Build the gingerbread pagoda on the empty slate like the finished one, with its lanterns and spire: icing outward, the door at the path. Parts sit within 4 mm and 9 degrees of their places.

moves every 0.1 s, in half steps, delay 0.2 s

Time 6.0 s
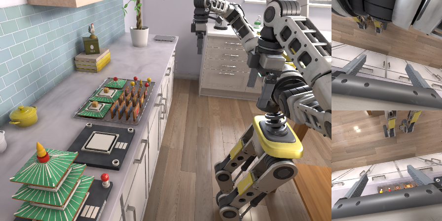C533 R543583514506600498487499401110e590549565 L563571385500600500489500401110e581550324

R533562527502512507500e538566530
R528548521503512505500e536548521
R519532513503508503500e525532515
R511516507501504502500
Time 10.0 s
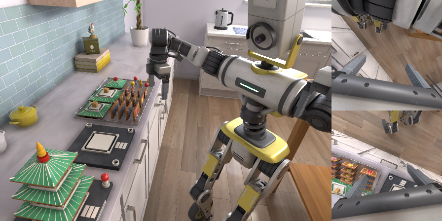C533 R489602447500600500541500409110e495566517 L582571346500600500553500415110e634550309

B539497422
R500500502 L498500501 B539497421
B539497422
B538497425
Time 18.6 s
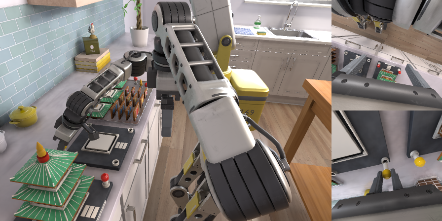C533 R408631392454588508484500401023e468574451 L498571354500600500497500400110e520550294

R500508500
R500508500
R500508500
R500508500
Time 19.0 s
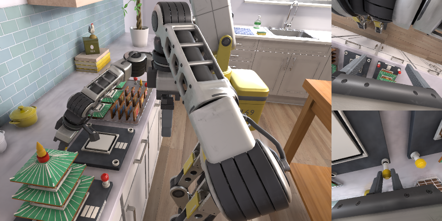C533 R408633392454588508484500401023e468575450 L498571354500600500497500400110e520550294

R500508500
R500508500
R500506500
hold
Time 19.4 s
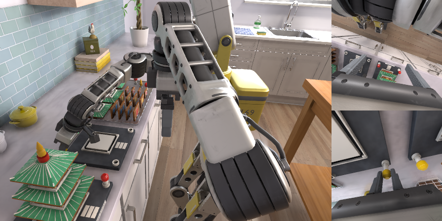C533 R408635392454588508484500401023e468576450 L498571354500600500497500400110e520550294

hold
R500500500500500500513
hold
hold
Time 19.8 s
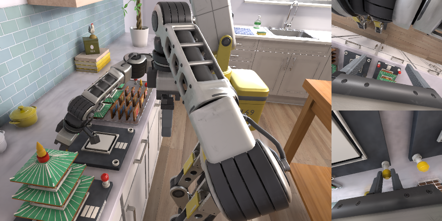C533 R408635392454588508484500401026e468576450 L498571354500600500497500400110e520550294

hold
R500498500
R500488500
R501472502
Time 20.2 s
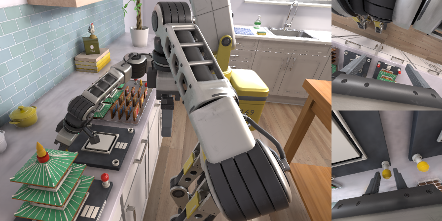C533 R408635392454588508484500401036e468576450 L498571354500600500497500400110e520550294

R508452516
R518440537
R532456572499500496500
R545482600498500491500
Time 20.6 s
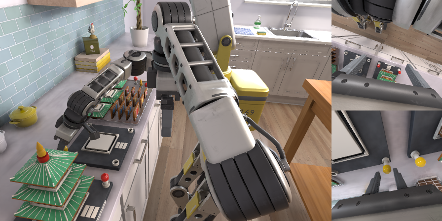C533 R410628394453588508484500401036e467570456 L498571354500600500497500400110e520550294

R554498614499500487500
R557502617499500485500
R556504615499500485500
R556504615498502485500
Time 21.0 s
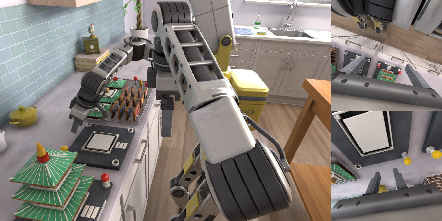C533 R420623415459591506484500401036e466565483 L498571354500600500497500400110e520550294

R557504617498502485500
R557504617499500485500
R555504617499500485500
R555504617498500485500
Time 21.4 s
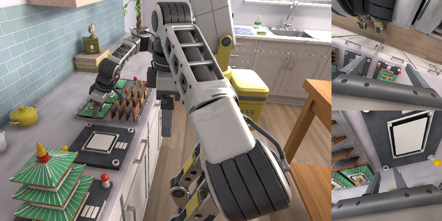C533 R432624440468595505484500401036e475565508 L498571354500600500497500400110e520550294

R556504615498500485500
R556502615499500485500e589510590
R555502617499500487500e598510580
R555504617499500485500e602514571
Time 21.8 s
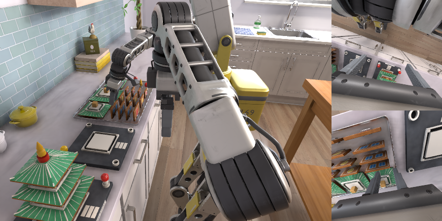C533 R443624465478597503484500401036e492568529 L498571354500600500497500400110e520550294

R558504615498500485500
R556502615498500485500
R556502615499500485500
R556502615499500487500
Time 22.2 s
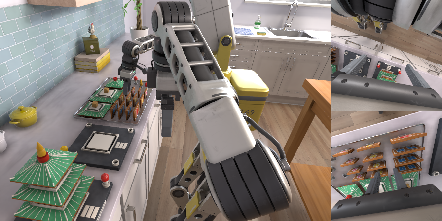C533 R456625490487599501484499401036e515572543 L498571354500600500497500400110e520550294

R554502614499502487500
R554502614499502487500
R549508603500500490500
R538514586
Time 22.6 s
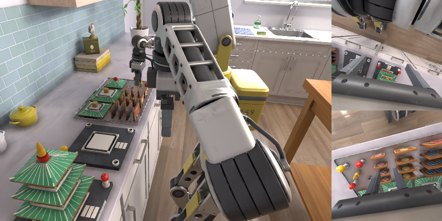C533 R468625515496600500484499401036e536577547 L498571354500600500497500400110e520550294

R522522551
R508526518
R501518504
hold
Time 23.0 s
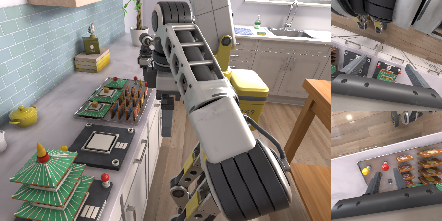C533 R475628530500600500484500401036e545580547 L498571354500600500497500400110e520550294

hold
hold
R498508500
R500518500
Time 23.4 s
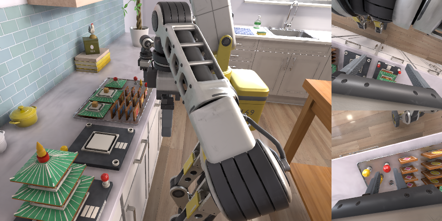C533 R475630530500600500484500401036e545580547 L498571354500600500497500400110e520550294

R500530500
R500538500
R500534500
R500524500
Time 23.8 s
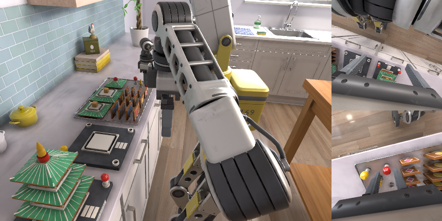C533 R474636530500600500484500401036e545580547 L498571354500600500497500400110e520550294

R500512500
hold
hold
R500500500500500500485
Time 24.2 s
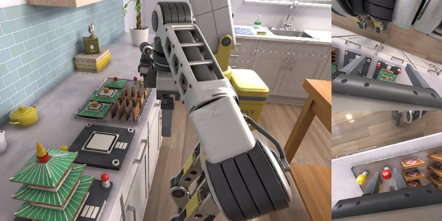C533 R474639530500600500484500401036e545580547 L498571354500600500497500400110e520550294

hold
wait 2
R500498500
R500486500
R500466500
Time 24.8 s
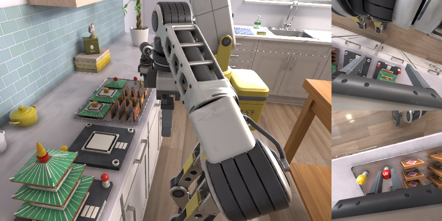C533 R474639530500600500484500401023e545580547 L498571354500600500497500400110e520550294

R500436500
R498414491
R495420455
R488440415
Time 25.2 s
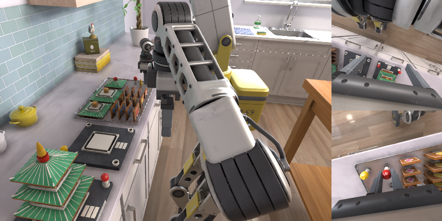C533 R474629530499600500484500401023e544579547 L498571354500600500497500400110e520550294

R483466387
R482486374e421474493
R483498370e409466486
R483498370
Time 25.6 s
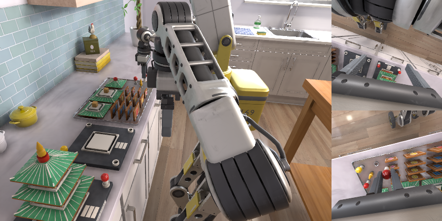C533 R472618511500600501484501401023e530575547 L498571354500600500497500400110e520550294

R483498370
R483500368
R483500368e386462437
R481498368
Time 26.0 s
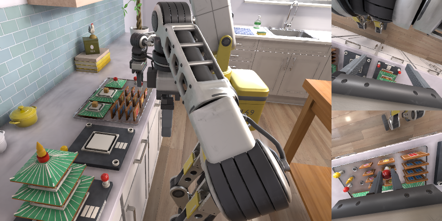C533 R468617483500600501484501401023e507568539 L498571354500600500497500400110e520550294

R481498368
R481498368
R479498367e415478392
R479498367e428480385
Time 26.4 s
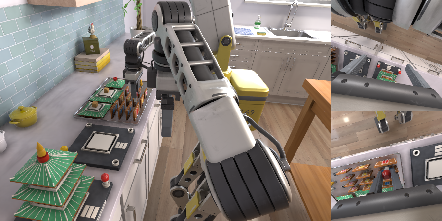C533 R465617455500600501484501401023e484561520 L498571354500600500497500400110e520550294

R481498368e439486380
R481498368e452490377
R479498367
R479498367
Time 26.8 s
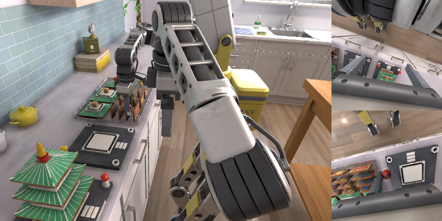C533 R461616427500600501484501401023e471558494 L498571354500600500497500400110e520550294

R479498367
R480502371
R484518391
R485534418
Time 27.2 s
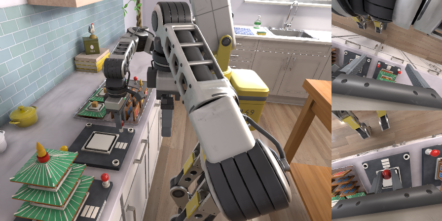C533 R458616398500600501484501401023e467559466 L498571354500600500497500400110e520550294

R488552456
R493564486
R496556499
R498540501
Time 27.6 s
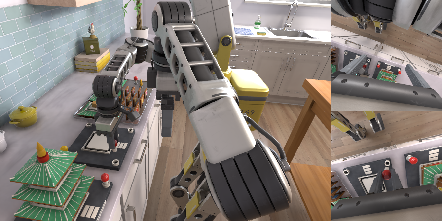C533 R456624384500600501484501401023e468565454 L498571354500600500497500400110e520550294

R498520500
R500508500
hold
hold
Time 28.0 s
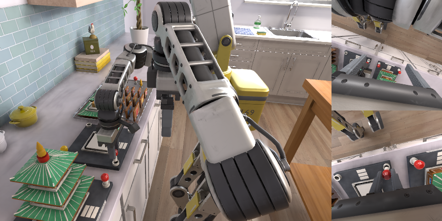C533 R456632384500600500484500401023e468568454 L498571354500600500497500400110e520550294

hold
R500502502
R500506502
R500508502
R500508500
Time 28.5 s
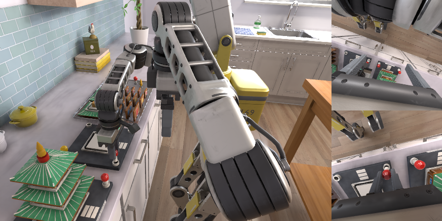C533 R456632384500600500484500401023e468568455 L498571354500600500497500400110e520550294

R500508500
R500508500
R500508500
R500508500
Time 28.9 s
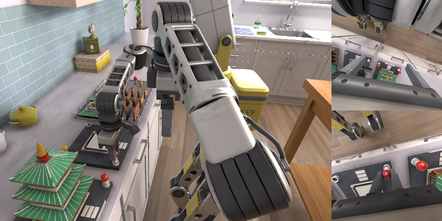C533 R456634384500600500484500401023e467569455 L498571354500600500497500400110e520550294

R500508500
R500506500
hold
hold
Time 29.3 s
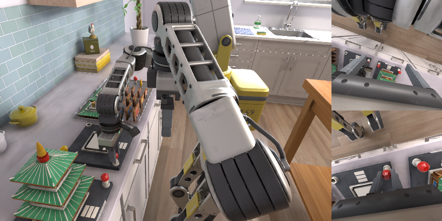C533 R456636384500600500484500401023e467570454 L498571354500600500497500400110e520550294

R500500500
hold
R500500500500500500513
hold
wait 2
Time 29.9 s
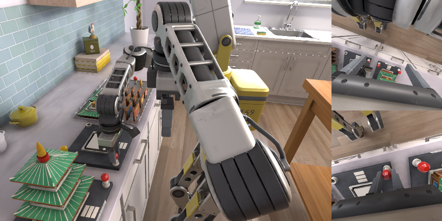C533 R456636384500600500484500401036e467570454 L498571354500600500497500400110e520550294

R500498500
R500486500
R501468504
R504450526
R507442553
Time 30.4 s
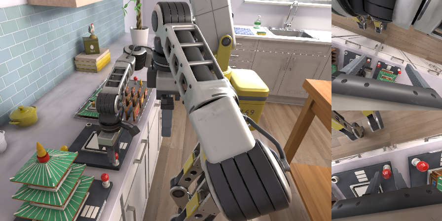C533 R456633385500600500484500401036e467568455 L498571354500600500497500400110e520550294

R511458589500504500500e495462594
R516484619500506500500e499472619
R519498632500508498500
R518500634500510498500
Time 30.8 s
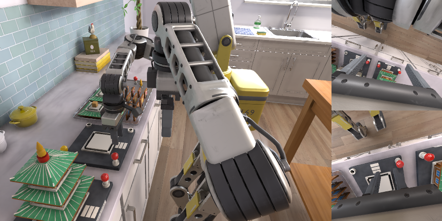C533 R458624402499600500482500402036e467561474 L498571354500600500497500400110e520550294

R518502634500510498500
R518504634500510498500
R518502636502510499500e557502626
R518502636502508500500e573502621
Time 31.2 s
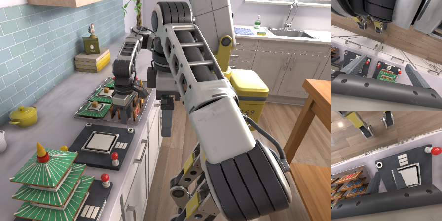C533 R462624431500600499475499403036e473561502 L498571354500600500497500400110e520550294

R518502634502508500500
R520502635500510498500
R518502636500510498500
R518502636502510499500
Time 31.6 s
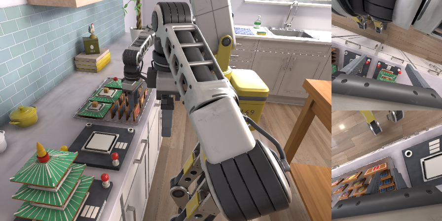C533 R466624460499600499468499405036e491564528 L498571354500600500497500400110e520550294

R518502636502510499500
R518502636502508499500
R518502636502508500500
R518502636502510500500
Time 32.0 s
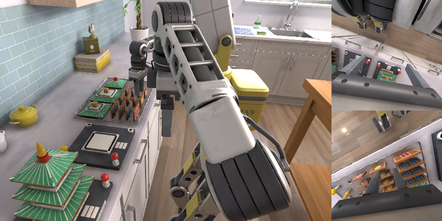C533 R470624489500600499462499408036e517571544 L498571354500600500497500400110e520550294

R518502636502510499500
R518502636500510498500
R517502638500508498500
R518504636502508499500e555520495
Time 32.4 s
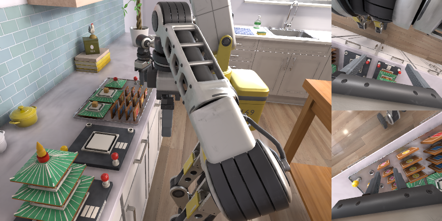C533 R473624518500600499455499411036e539578547 L498571354500600500497500400110e520550294

R516508626502506499500e538518495
R515514607502504500500e526514496
R510522568
R503528530
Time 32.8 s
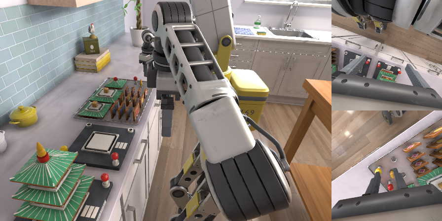C533 R477626544500600499451499413036e548582547 L498571354500600500497500400110e520550294

R500520510
hold
hold
hold
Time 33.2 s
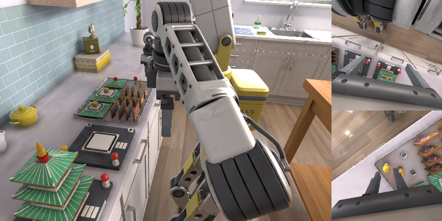C533 R477630548500600500451500413036e549582547 L498571354500600500497500400110e520550294

R500508500
R500518500
R500532500
R500540500
R500534500
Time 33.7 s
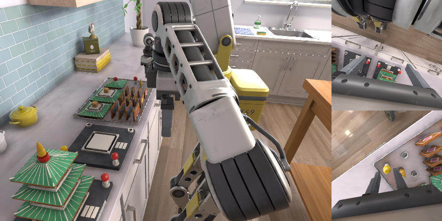C533 R477634548500600500451500413036e550582547 L498571354500600500497500400110e520550294

R500522500
R500510500
hold
hold
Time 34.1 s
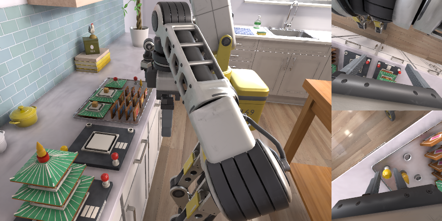C533 R477639548500600500451500413036e550582547 L498571354500600500497500400110e520550294

hold
R500500500500500500485
hold
hold
hold
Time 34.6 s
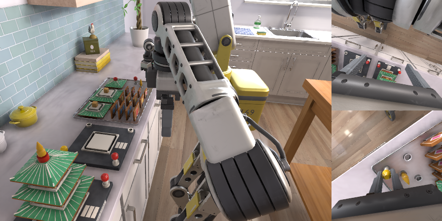C533 R477639548500600500451500413023e550582547 L498571354500600500497500400110e520550294

R498492500
R498478500
R500450500
R500416500
R487410476
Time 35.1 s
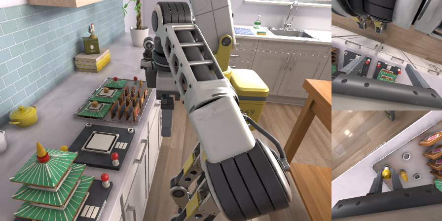C533 R477634548500600500451500413023e549582547 L498571354500600500497500400110e520550294

R463430433
R444458402
R435482387
R434494383
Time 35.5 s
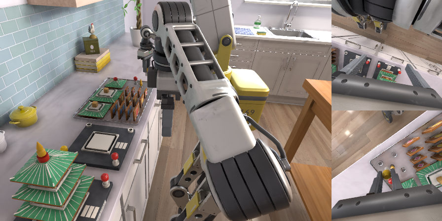C533 R470618535500600500451500413023e540578547 L498571354500600500497500400110e520550294

R435498381e403462484
R433498380
R432496382
R435498381
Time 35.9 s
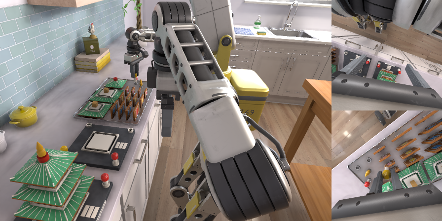C533 R456617510500600501451501413023e519570544 L498571354500600500497500400110e520550294

R435496381
R435498381e398472431
R432498382e402474420
R432496382
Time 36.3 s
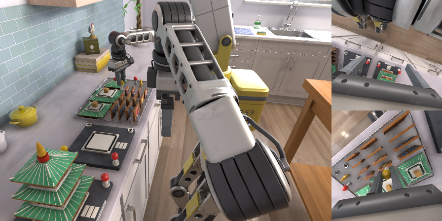C533 R442617484500600501451501413023e496564532 L498571354500600500497500400110e520550294

R434496383
R434496383
R432498382
R438506392
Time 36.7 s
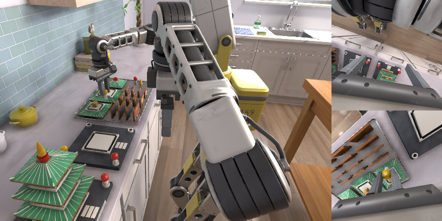C533 R428616458501600500451501413023e477562511 L498571354500600500497500400110e520550294

R450522411
R465540444
R483560477
R494564499
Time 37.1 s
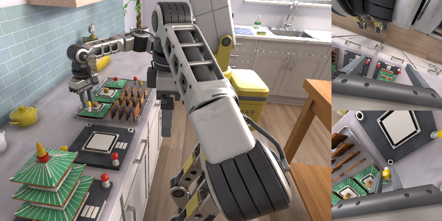C533 R418621438501600500451501413023e468565490 L498571354500600500497500400110e520550294

R499552504e499516504
R499530504
R500512502
hold
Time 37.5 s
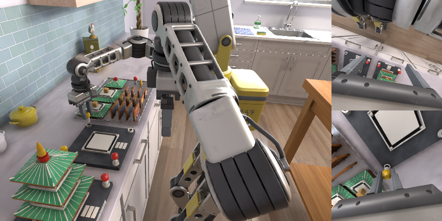C533 R417632438500600500451500413023e467569490 L498571354500600500497500400110e520550294

hold
hold
R498500500
R498504500
R500506498
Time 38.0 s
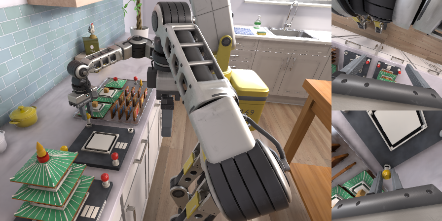C533 R417632438500600500451500413023e467570490 L498571354500600500497500400110e520550294

R500508498
R500508500
R500508500
R500508500
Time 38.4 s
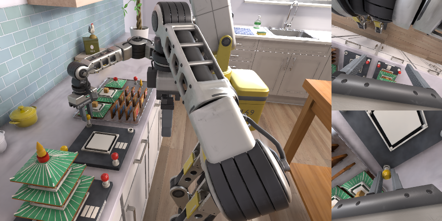C533 R417634438500600500451500413023e467570489 L498571354500600500497500400110e520550294

R500508500
R500506500
R500506500
R500506500
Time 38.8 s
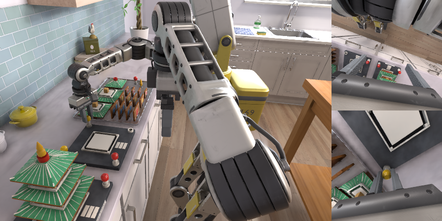C533 R417635438500600500451500413023e467571489 L498571354500600500497500400110e520550294

hold
hold
R500502500500500500513
hold
hold
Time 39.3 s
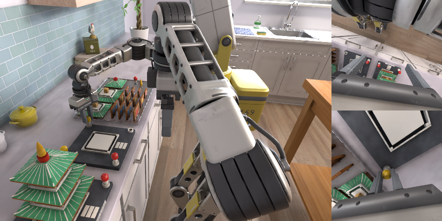C533 R417636438500600500451500413023e467572489 L498571354500600500497500400110e520550294

hold
R500490500
R498476500
R503458513
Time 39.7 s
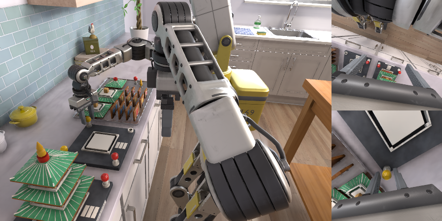C533 R417636438500600500451500413036e467571489 L498571354500600500497500400110e520550294

R512444536
R524448568
R535472599
R542492620
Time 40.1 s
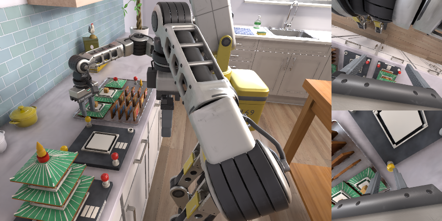C533 R419625446500600500451500413036e470566497 L498571354500600500497500400110e520550294

R545500627
R545500627
R545502627e577502589
R545502627
